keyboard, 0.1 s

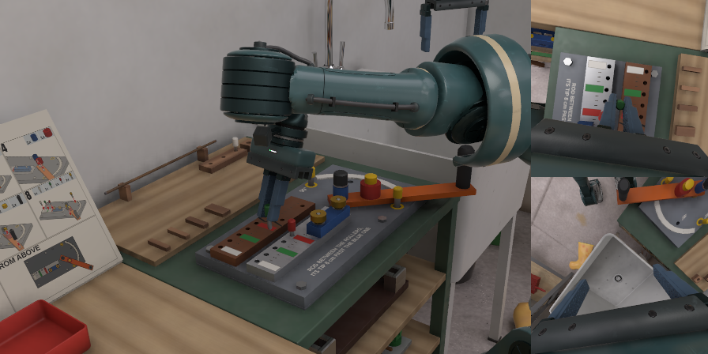R 375 317 1302, 0 100 0, -97 0 -26, 110. L -19 511 949, -26 92 -28, -73 0 69, 12. Base. Camera 581, -2 42 91, 100 5 0

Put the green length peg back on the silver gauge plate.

L> d2 s9 q2 x12
